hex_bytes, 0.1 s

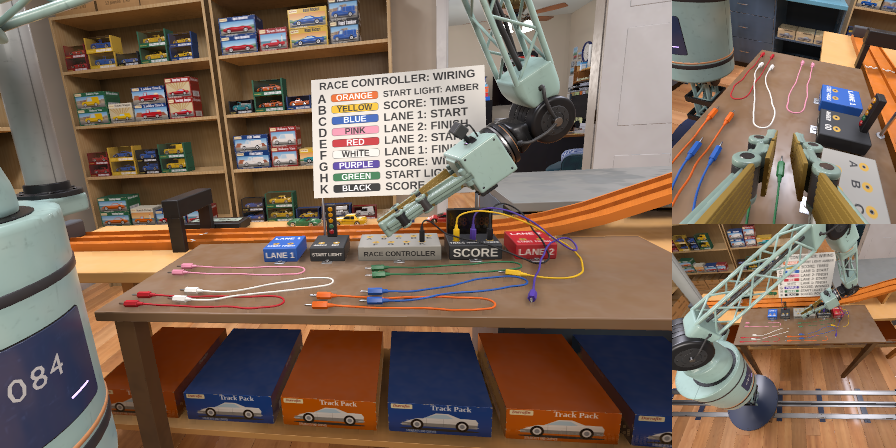R 98 200 765, -84 55 2, 2 0 100, 20. Base. Camera 303, -2 25 97, 100 7 0

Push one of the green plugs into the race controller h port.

785800858800800800E32800800800
